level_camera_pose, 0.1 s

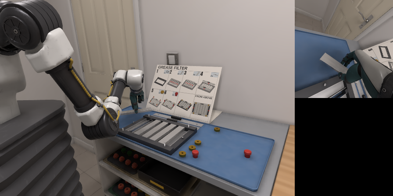R -90 360 947, 4 100 3, -15 -2 99, 25, tips 15 27 124, 23 67 125, 6 67 125, -10 43 56, -22 42 51. Base. Camera 1284, -2 30 95, 100 7 0
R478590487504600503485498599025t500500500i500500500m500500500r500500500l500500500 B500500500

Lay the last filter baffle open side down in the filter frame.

R480590480504600503465499593011t501513497i499494499m500493498l501499500
